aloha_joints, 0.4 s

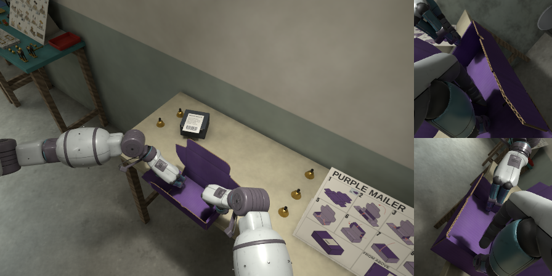R joints 55 40 -48 105 75 -66 -51, 635 -80 883, 19 4 -98, -2 100 4, 2, tips 22 45 152, 24 79 154, 9 56 79. L joints 47 47 -47 105 74 -47 -61, 647 133 822, 39 -8 -91, -4 99 -11, 0, tips 19 -48 151, 23 -81 155, 9 -54 89. Torso joints 514. Base. Camera 224 -346 1809, 52 41 -75, 64 -76 3
[0.818, 0.828, -0.826, 1.838, 1.287, -0.814, -1.058, 0.00, 0.019, -0.048, 0.151, 0.023, -0.081, 0.155, 0.009, -0.054, 0.089, 0.967, 0.704, -0.829, 1.839, 1.314, -1.155, -0.882, 0.02, 0.022, 0.045, 0.152, 0.024, 0.079, 0.154, 0.009, 0.056, 0.079, 0.514, 0.000, 0.000, 0.000]

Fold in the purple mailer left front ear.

[0.820, 0.821, -0.831, 1.822, 1.289, -0.820, -1.062, 0.03, 0.021, -0.042, 0.153, 0.023, -0.078, 0.155, 0.009, -0.054, 0.091, 0.959, 0.600, -0.871, 1.836, 1.096, -1.089, -0.702, 0.18, 0.021, 0.029, 0.153, 0.022, 0.087, 0.155, 0.009, 0.056, 0.089, 0.514, 0.000, 0.000, 0.000]
